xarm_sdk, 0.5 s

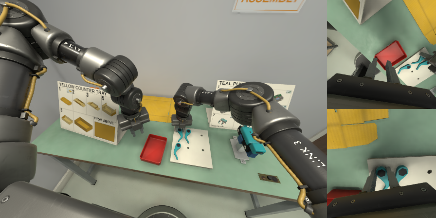R 574 19 25, 3 0 -100, 23 -97 0, 29. L 402 201 182, 6 2 -100, 63 -78 2, 25. Base. Camera 131 19 607, 71 17 -68, 23 -97 0
right.set_servo_cartesian([574.4, 19.2, 25.0, 179.9, -1.5, 13.5])
right.set_gripper_position(224)
left.set_servo_cartesian([401.7, 200.5, 181.8, 178.7, -3.4, 39.1])
left.set_gripper_position(197)
base.move(0.0, 0.0, 0.0)

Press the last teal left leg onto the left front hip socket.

right.set_servo_cartesian([582.2, 1.6, 64.3, 182.4, -4.1, 15.9])
right.set_gripper_position(146)
